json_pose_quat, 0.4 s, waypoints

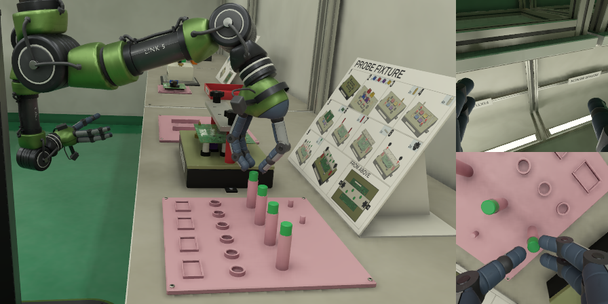R 495 -374 84, -2 1 -100, -76 65 3, 14, tips 0 -15 143, 12 16 145, -12 16 145. L 148 365 -28, 91 27 31, -32 94 14, 126, tips 0 75 145, 12 -74 147, -12 -74 147. Base. Camera 312 -1118 325, 17 95 -28, 99 -16 6
{"right": {"position": [0.495, -0.374, 0.084], "rotation": [0.007, 0.420, -0.908, -0.011], "gripper": 0.014, "thumb": [0.000, -0.015, 0.143], "index": [0.012, 0.016, 0.145], "middle": [-0.012, 0.016, 0.145]}, "left": {"position": [0.148, 0.365, -0.028], "rotation": [0.789, -0.043, 0.588, 0.173], "gripper": 0.126, "thumb": [0.000, 0.075, 0.145], "index": [0.012, -0.074, 0.147], "middle": [-0.012, -0.074, 0.147]}, "base": [0.000, 0.000, 0.000]}

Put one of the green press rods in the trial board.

{"right": {"position": [0.495, -0.375, 0.069], "rotation": [0.006, 0.420, -0.908, -0.011], "gripper": 0.017, "thumb": [0.000, -0.018, 0.145], "index": [0.012, 0.017, 0.147], "middle": [-0.012, 0.017, 0.147]}}
